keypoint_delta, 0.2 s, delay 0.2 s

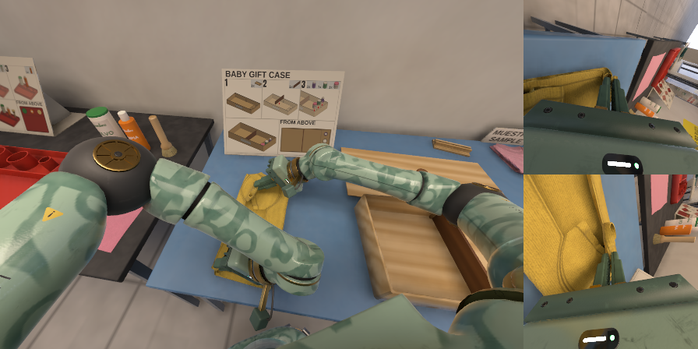R -7 444 356, -76 63 16, -61 -77 15, 4. L -95 464 134, -74 65 18, -63 -76 14, 5. Base. Head -18 48. Camera 495, 0 74 67, 100 0 0

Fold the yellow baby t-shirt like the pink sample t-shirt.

R520515496499499500495492501 L513506497498496501503502499 B500500500
